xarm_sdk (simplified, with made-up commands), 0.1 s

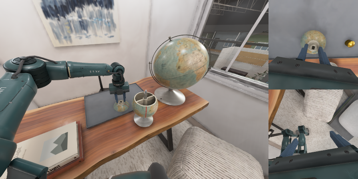R 278 -371 1011, 0 0 -100, 0 -100 0, 110. L 519 193 814, 0 -1 -100, 41 -91 1, 36. Base. Head 12 35. Camera 115 18 1200, 80 17 -57, 21 -98 0
right.set_servo_cartesian([277.8, -370.6, 1011.0, 180.0, 0.0, 0.0])
right.set_gripper_position(850)
left.set_servo_cartesian([519.4, 193.0, 813.5, 179.7, 0.1, 24.3])
left.set_gripper_position(275)
base.move(0.0, 0.0, 0.0)
head.move(12.0, 35.0)

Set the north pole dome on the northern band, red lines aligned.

left.set_servo_cartesian([519.6, 192.0, 802.5, 179.8, -0.1, 24.4])
base.move(-0.1, -0.2, 0.0)
